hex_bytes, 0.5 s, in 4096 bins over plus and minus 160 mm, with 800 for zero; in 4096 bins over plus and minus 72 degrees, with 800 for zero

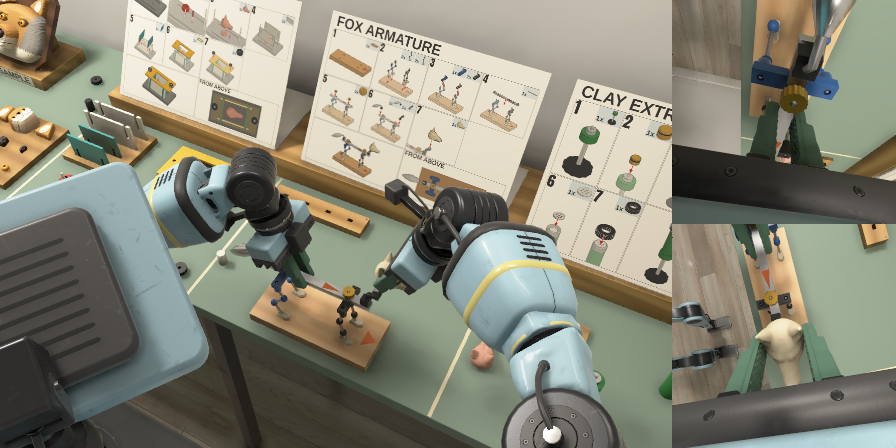R 59 776 567, -41 88 25, 52 0 86, 37. L -78 864 629, 30 94 -16, 48 0 88, 13. Base. Camera 991, -2 76 65, 100 3 0

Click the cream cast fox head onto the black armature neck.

8387978D081F7937D2B6B800800800800800800E9F800800800
